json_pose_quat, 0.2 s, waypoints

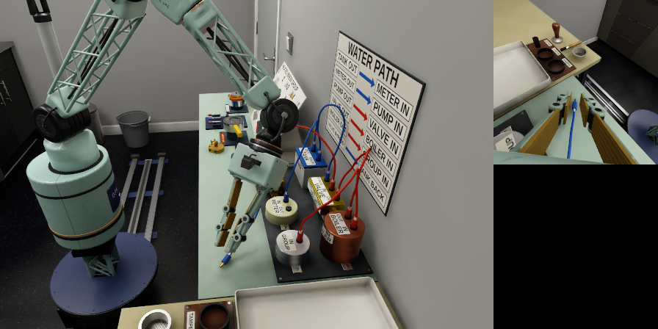R 578 -565 74, -44 -45 -78, -71 71 -1, 24. Camera 554 -1172 701, 10 83 -55, 99 -12 0
{"arm": {"position": [0.578, -0.565, 0.074], "rotation": [0.306, 0.360, -0.872, 0.130], "gripper": 0.024}}

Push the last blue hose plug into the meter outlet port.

{"arm": {"position": [0.578, -0.564, 0.065], "rotation": [0.315, 0.364, -0.866, 0.136]}}
